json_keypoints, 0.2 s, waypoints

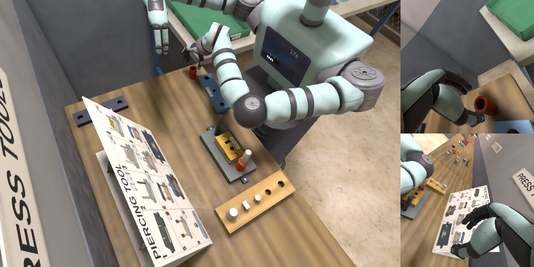R 487 -126 333, 0 0 -100, 46 89 0, 40, tips 13 13 105, 20 65 105, 5 65 106. L 283 -256 76, 0 0 -100, -30 95 0, 46, tips 13 -10 105, 20 -69 105, 5 -69 105. Base. Camera 732 335 741, -36 -39 -85, -82 57 9
{"right": {"points": [486.5, -126.8, 452.5, 473.1, -153.2, 332.4, 500.8, -99.8, 332.7], "thumb": [12.5, 12.6, 104.6], "index": [20.3, 65.2, 105.4], "middle": [5.2, 65.5, 105.7]}, "left": {"points": [283.8, -256.0, 196.2, 273.5, -224.5, 76.2, 293.4, -287.5, 76.1], "thumb": [12.7, -10.1, 104.7], "index": [20.0, -68.7, 105.4], "middle": [5.5, -68.7, 105.3]}, "base": [0.0, 0.0, 0.000]}

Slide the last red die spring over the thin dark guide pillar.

{"right": {"points": [486.4, -127.0, 452.5, 473.1, -153.4, 332.4, 500.8, -100.0, 332.7], "thumb": [12.7, 12.1, 104.6], "index": [20.3, 65.3, 105.4], "middle": [5.2, 65.4, 105.7]}, "left": {"points": [282.7, -256.3, 184.6, 272.4, -224.6, 64.7, 292.4, -287.9, 64.6], "thumb": [12.9, -9.8, 104.7], "index": [20.1, -68.8, 105.4], "middle": [5.2, -69.4, 105.4]}}
